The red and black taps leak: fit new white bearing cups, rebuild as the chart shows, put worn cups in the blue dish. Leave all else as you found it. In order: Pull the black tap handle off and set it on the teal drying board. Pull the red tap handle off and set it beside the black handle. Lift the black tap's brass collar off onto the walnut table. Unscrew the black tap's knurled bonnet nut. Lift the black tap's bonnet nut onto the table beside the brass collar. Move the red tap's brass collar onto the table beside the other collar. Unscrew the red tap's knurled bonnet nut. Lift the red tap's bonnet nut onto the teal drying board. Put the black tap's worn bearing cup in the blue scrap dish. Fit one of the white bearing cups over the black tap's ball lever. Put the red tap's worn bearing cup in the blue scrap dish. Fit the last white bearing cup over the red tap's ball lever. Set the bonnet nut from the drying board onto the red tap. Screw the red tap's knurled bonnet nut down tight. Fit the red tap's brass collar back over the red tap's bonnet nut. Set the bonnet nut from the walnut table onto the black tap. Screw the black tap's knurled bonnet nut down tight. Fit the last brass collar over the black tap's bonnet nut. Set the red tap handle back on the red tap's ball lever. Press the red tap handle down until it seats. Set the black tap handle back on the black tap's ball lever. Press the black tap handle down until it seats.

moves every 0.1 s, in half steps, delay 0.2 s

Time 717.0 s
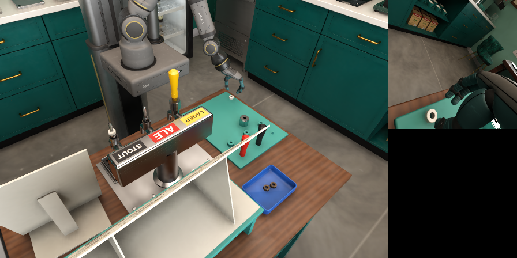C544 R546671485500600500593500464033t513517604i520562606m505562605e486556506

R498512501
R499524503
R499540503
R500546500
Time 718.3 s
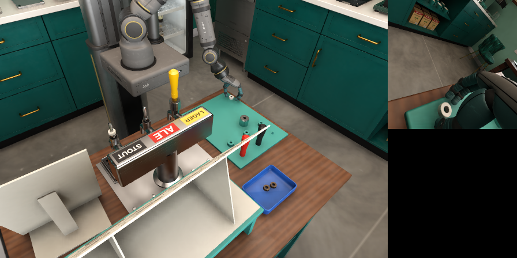C544 R546681485500600500593500463031t513518604i520562606m505561605e493563507

Rt500505500i500492499m500495500
Rt500504500i499491499m500495500
Rt500504500i499491499m500495500
Ri499493499m500495500
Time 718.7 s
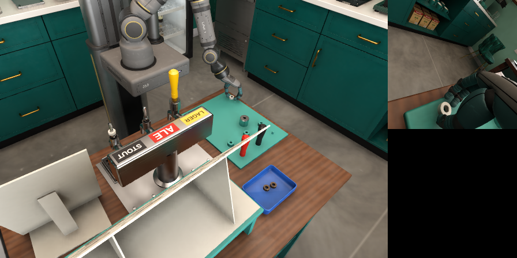C544 R546681485500600500593500463021t513523604i521558606m505556605e493562507

Rt500504500i500492499m500495500
Rt500499500i500492499m501500500
Rt500501499i500498499m500499499
Rt500506498i499498499m500497498
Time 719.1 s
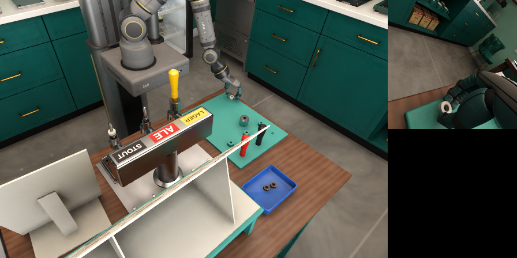C544 R546681485500600500593500463015t513525605i521553606m505553606e493562507

Rt501510497i498497498m500496498
R497500499
R497486497i499495499
R494468491m500496499
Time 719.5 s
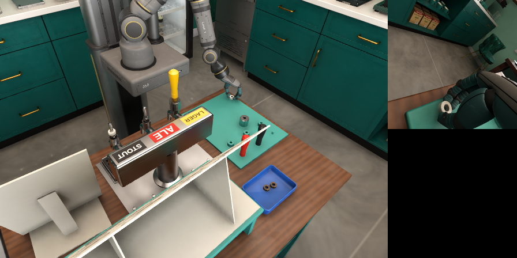C544 R546681485500600500593500464014t513526604i520554605m505552605e493563507

R488438477t500507498
R480416461
R471396445500502500500
R463386435
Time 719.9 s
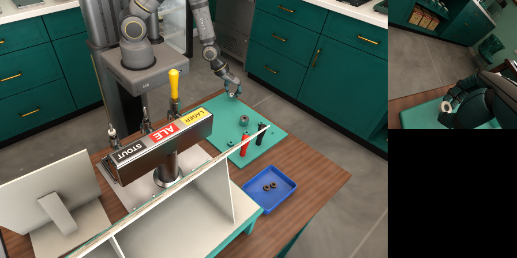C544 R545674483500600500593500464014t513526604i520553606m506552605e487557504

R459382430500504500500
R456384427501504502500
R460396432501504502500
R464410439500504500500
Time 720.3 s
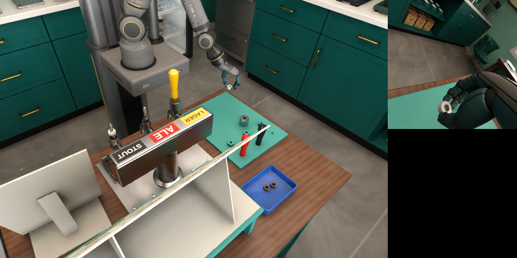C544 R539656473500600500593500462014t513526604i520553606m506552605e469546497

R467420444498504501500
R463418441498504501500
R458408433501504502500
R451398427502504499500e433494538
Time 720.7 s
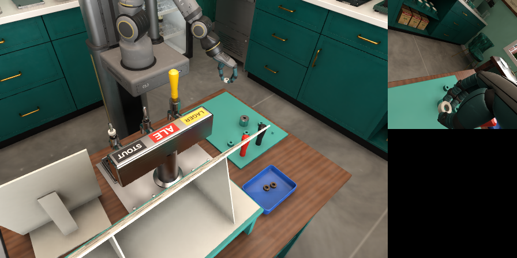C544 R532640462499600500591500459014t513526604i520553606m506552605e455543495

R446392420
R441394418500504500500
R440396416
R435400414501504502500
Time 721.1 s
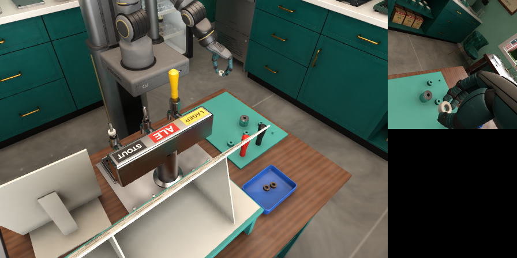C544 R524624450500600500590500457014t513526604i520553606m506552605e445542501

R432404411501506502500
R426408409
R424412408500506500500
R419420406
